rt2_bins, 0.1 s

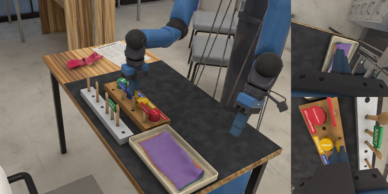R 508 -48 123, 0 0 -100, 100 -5 0, 5. L 412 384 188, 40 6 -91, 90 12 41, 0. Base. Camera 1084 809 790, -50 -67 -56, -82 57 6

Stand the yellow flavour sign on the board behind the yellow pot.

0 128 128 126 128 128 128 241 128 128 128 128 128 128 255 128 128 128
